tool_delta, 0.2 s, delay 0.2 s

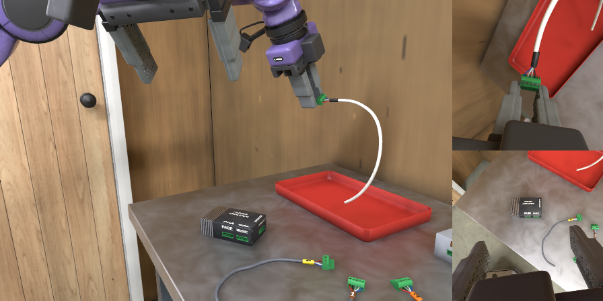R -42 6 400, 22 76 61, 95 -1 -32, 94. L 153 75 653, 38 87 31, -59 49 -65, 18. Camera 290, -1 25 97, 100 4 0

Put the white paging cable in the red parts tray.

R500500500500500500501 L488509576505489481482
